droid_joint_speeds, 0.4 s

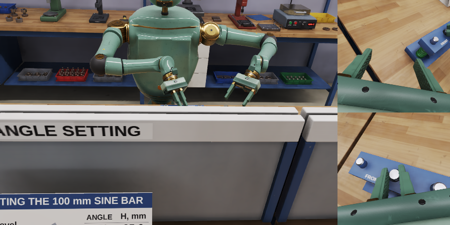R joints 88 15 -92 116 56 -90 -76, 487 73 130, 67 38 -64, 51 -86 1, 19. L joints 47 85 -44 118 -87 41 -35, 496 307 162, 57 -57 -59, -71 -70 0, 80. Torso joints 307. Base. Camera 1632 -78 806, -85 7 -53, 5 100 4

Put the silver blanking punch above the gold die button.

[0.01, 0.00, 0.00, 0.00, 0.01, -0.01, 0.01, 0.69, 0.00, 0.00, 0.00, 0.00, 0.00, 0.00, 0.00, 0.27, 0.000, 0.000, 0.000, 0.000]
